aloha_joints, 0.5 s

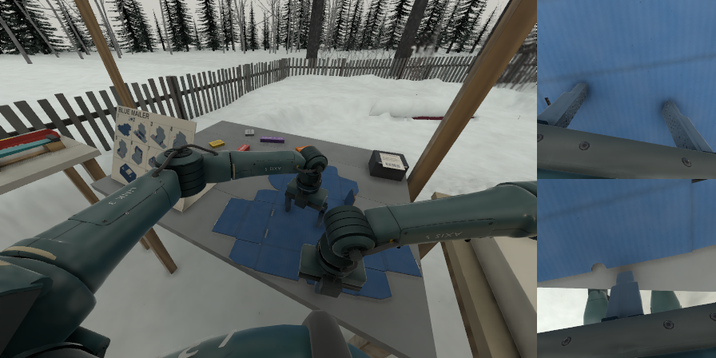R joints 97 24 -109 126 -96 72 -80, 305 -47 29, 2 2 -100, 2 -100 -2, 0. L joints 82 10 -92 71 -97 84 -140, 519 10 15, 1 -1 -100, -36 -93 0, 99. Torso joints 300. Base. Head 14 37. Camera 111 22 462, 77 20 -61, 25 -97 0
[1.436, 0.173, -1.605, 1.233, -1.686, 1.463, -2.442, 0.90, 1.685, 0.418, -1.895, 2.190, -1.667, 1.265, -1.390, 0.00, 0.300, 0.000, 0.000, 0.000, 0.251, 0.653]

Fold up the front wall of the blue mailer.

[1.415, 0.169, -1.617, 1.218, -1.694, 1.445, -2.451, 0.91, 1.640, 0.374, -1.925, 2.135, -1.688, 1.259, -1.395, 0.00, 0.299, 0.000, 0.000, 0.000, 0.251, 0.653]
